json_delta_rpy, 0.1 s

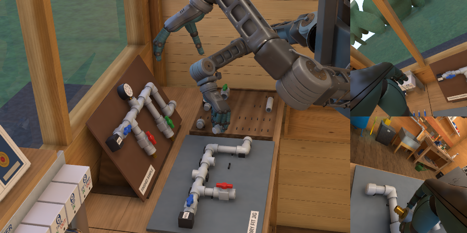R 404 -197 111, 12 7 -99, -52 86 0, 17, tips 15 24 124, 16 68 125, 7 45 63, -10 43 56. L 565 143 553, 0 0 -100, -100 0 0, 96, tips 15 12 123, 21 -106 124, 4 -106 125, -13 -107 122. Base. Camera 686 1536 1107, -6 -88 -47, -99 10 -5

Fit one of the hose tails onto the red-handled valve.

{"right": {"position": {"x": -1.9, "y": 24.3, "z": 0.0}, "rotation": {"roll": 0.4, "pitch": 0.0, "yaw": -3.2}, "grip": 0.02}}
